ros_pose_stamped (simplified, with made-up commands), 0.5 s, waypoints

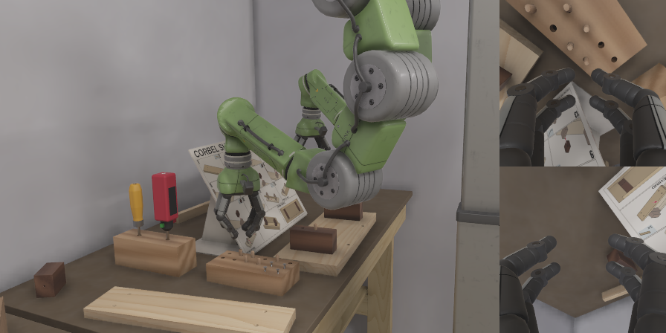R 422 -484 160, 11 -9 -99, 64 77 0, 58, tips 18 -37 147, 18 37 147, -18 37 147, -18 -37 146. L 392 41 96, 6 -8 -99, 74 67 -1, 17, tips 18 17 146, 18 -17 146, -18 -16 146, -18 17 146. Base. Camera -112 932 420, 46 -87 -17, -89 -46 -4
right_pose: {position: {x: 0.4216, y: -0.4842, z: 0.1602}, orientation: {x: 0.341, y: 0.937, z: -0.025, w: 0.066}}
right_gripper: {position: 0.0577}
right_thumb: {thumb_x: 0.0181, thumb_y: -0.0369, thumb_z: 0.1465}
right_index: {index_x: 0.0184, index_y: 0.0368, index_z: 0.1465}
right_middle: {middle_x: -0.0184, middle_y: 0.0368, middle_z: 0.1467}
right_ring: {ring_x: -0.0184, ring_y: -0.0369, ring_z: 0.1464}
left_pose: {position: {x: 0.3916, y: 0.0411, z: 0.0959}, orientation: {x: 0.405, y: 0.913, z: -0.025, w: 0.043}}
left_gripper: {position: 0.0173}
left_thumb: {thumb_x: 0.0182, thumb_y: 0.0167, thumb_z: 0.1464}
left_index: {index_x: 0.0184, index_y: -0.0166, index_z: 0.1465}
left_middle: {middle_x: -0.0184, middle_y: -0.0163, middle_z: 0.1465}
left_ring: {ring_x: -0.0184, ring_y: 0.0167, ring_z: 0.1465}
base: {forward: 0.0000, left: 0.0000, turn_left: 0.000}

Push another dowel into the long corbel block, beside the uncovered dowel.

right_pose: {position: {x: 0.4216, y: -0.4844, z: 0.1599}, orientation: {x: 0.341, y: 0.937, z: -0.025, w: 0.066}}
right_gripper: {position: 0.0575}
right_thumb: {thumb_x: 0.0181, thumb_y: -0.0361, thumb_z: 0.1467}
right_index: {index_x: 0.0184, index_y: 0.0364, index_z: 0.1463}
right_middle: {middle_x: -0.0184, middle_y: 0.0373, middle_z: 0.1464}
right_ring: {ring_x: -0.0184, ring_y: -0.0364, ring_z: 0.1468}
left_pose: {position: {x: 0.3957, y: 0.0448, z: 0.0751}, orientation: {x: 0.389, y: 0.920, z: -0.020, w: 0.048}}
left_gripper: {position: 0.0174}
left_thumb: {thumb_x: 0.0182, thumb_y: 0.0168, thumb_z: 0.1464}
left_index: {index_x: 0.0184, index_y: -0.0167, index_z: 0.1464}
left_middle: {middle_x: -0.0184, middle_y: -0.0159, middle_z: 0.1466}
left_ring: {ring_x: -0.0184, ring_y: 0.0159, ring_z: 0.1470}
